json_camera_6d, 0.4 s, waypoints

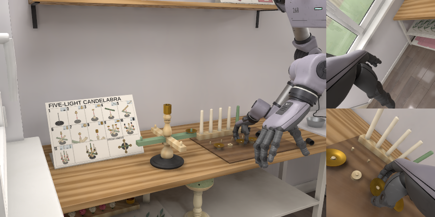R 403 163 1661, 0 96 26, -44 -24 87, 50, tips 15 13 124, 23 78 126, 5 78 125, -11 40 64, -27 38 58. L 294 116 788, 17 98 12, 98 -18 9, 96, tips 15 12 123, 26 -105 124, 5 -106 125, -16 -106 122, -40 -102 103. Base. Camera 618, 0 -97 -26
{"right": {"position": [0.403, 0.163, 1.661], "rotation": [-0.900, 0.118, -0.419, -0.435, -0.236, 0.869], "gripper": 0.050, "thumb": [0.015, 0.013, 0.124], "index": [0.023, 0.078, 0.126], "middle": [0.005, 0.078, 0.125], "ring": [-0.011, 0.040, 0.064], "little": [-0.027, 0.038, 0.058]}, "left": {"position": [0.294, 0.116, 0.788], "rotation": [-0.107, -0.101, 0.989, 0.980, -0.181, 0.088], "gripper": 0.096, "thumb": [0.015, 0.012, 0.123], "index": [0.026, -0.105, 0.124], "middle": [0.005, -0.106, 0.125], "ring": [-0.016, -0.106, 0.122], "little": [-0.040, -0.102, 0.103]}, "base": [0.000, 0.000, 0.000]}

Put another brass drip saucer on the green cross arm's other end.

{"right": {"position": [0.402, 0.145, 1.656], "rotation": [-0.900, 0.117, -0.419, -0.435, -0.236, 0.869], "gripper": 0.046, "thumb": [0.015, 0.015, 0.124], "index": [0.023, 0.077, 0.126], "middle": [0.005, 0.077, 0.125], "ring": [-0.011, 0.040, 0.064], "little": [-0.027, 0.038, 0.058]}, "left": {"position": [0.294, 0.116, 0.788], "rotation": [-0.107, -0.101, 0.989, 0.980, -0.181, 0.088], "gripper": 0.096, "thumb": [0.015, 0.012, 0.123], "index": [0.026, -0.105, 0.124], "middle": [0.005, -0.106, 0.125], "ring": [-0.016, -0.106, 0.122], "little": [-0.040, -0.102, 0.103]}, "base": [0.000, 0.000, 0.000]}
